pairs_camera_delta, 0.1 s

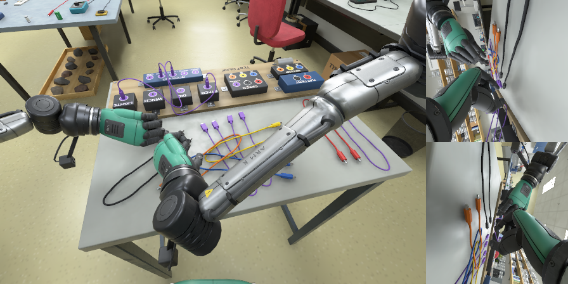R -51 25 431, 38 -20 90, -87 -40 27, 13, tips 15 27 124, 15 67 125, 6 43 74, -10 40 66, -21 39 60. L -142 -31 500, 46 -17 87, -85 -38 37, 13, tips 15 -27 124, 15 -67 125, 6 -43 74, -10 -40 66, -22 -39 60. Base. Head 0 40. Camera 401, 0 -64 -77

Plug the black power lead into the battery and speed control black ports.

R: position x=+0 y=+0 z=+0 grip=-1 thumb thumb_x=+0 thumb_y=-1 thumb_z=+0 index index_x=+0 index_y=+0 index_z=+0 middle middle_x=+0 middle_y=+0 middle_z=+0 ring ring_x=+0 ring_y=+0 ring_z=+0 little little_x=+0 little_y=+0 little_z=+0 | L: position x=+0 y=+0 z=+0 grip=+1 thumb thumb_x=+0 thumb_y=+0 thumb_z=+0 index index_x=+0 index_y=+0 index_z=+0 middle middle_x=+0 middle_y=+0 middle_z=+0 ring ring_x=+0 ring_y=+0 ring_z=-1 little little_x=+0 little_y=+0 little_z=+0 | base forward=-12 left=+9 turn_left=-4.7 | head pan=+0.2 tilt=-0.1
